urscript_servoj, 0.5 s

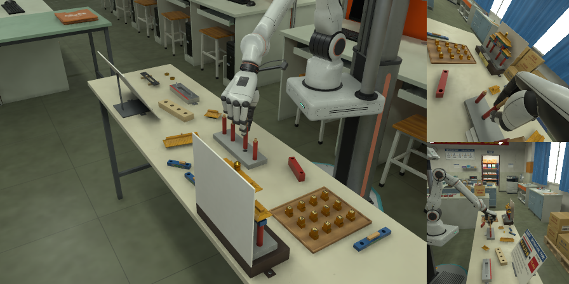R joints -27 9 128 66 23 -96, 484 327 110, 2 7 -100, 58 81 7, 2, tips 22 50 176, 23 82 178, 9 65 89, -14 61 79, -31 59 72. Torso joints 476. Base. Camera 789 1483 781, -14 -84 -52, -98 18 -2
servoj([-0.4787, 0.1524, 2.2255, 1.1507, 0.3944, -1.6829])
rq_move(251)
set_thumb([0.022, 0.050, 0.176])
set_index([0.023, 0.082, 0.178])
set_middle([0.009, 0.065, 0.089])
set_ring([-0.014, 0.061, 0.079])
set_little([-0.031, 0.059, 0.072])
set_torso([0.476])
set_base([0.000, 0.000, 0.0000])

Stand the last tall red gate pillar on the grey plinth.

servoj([-0.4732, 0.1715, 2.2294, 1.2254, 0.3965, -1.7628])
rq_move(255)
set_thumb([0.022, 0.061, 0.173])
set_index([0.025, 0.071, 0.175])
set_ring([-0.014, 0.062, 0.079])
set_little([-0.030, 0.059, 0.073])
set_base([0.000, 0.000, -0.0001])
